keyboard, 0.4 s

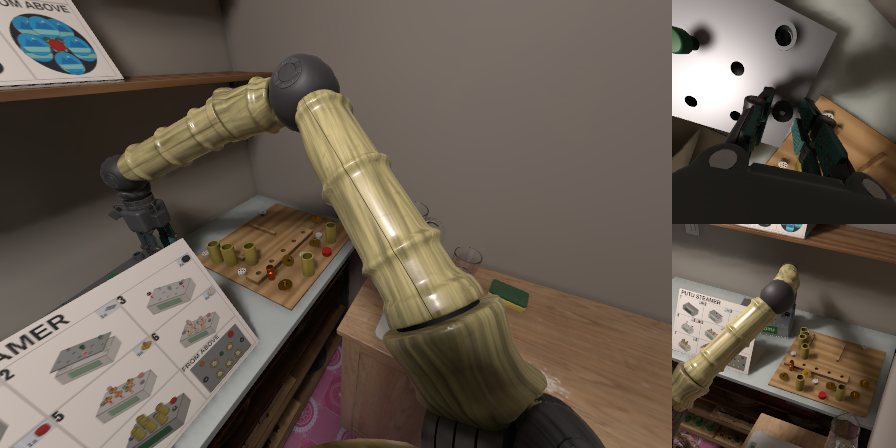R -492 455 538, 0 100 0, 23 0 97, 35. Base. Camera 571, 0 56 83, 100 0 0

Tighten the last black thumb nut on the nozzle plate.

> q45 j1
